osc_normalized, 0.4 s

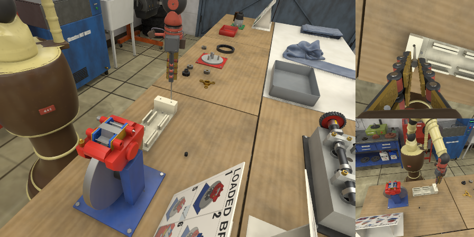R 524 431 193, 0 1 -100, 65 -76 -1, 10. Base. Camera 1060 -91 605, -51 56 -65, 69 72 7

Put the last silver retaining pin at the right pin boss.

[0.057, -0.361, 0.396, 0.220, -0.292, -0.132, 1.00, 0.000, 0.000, 0.000]
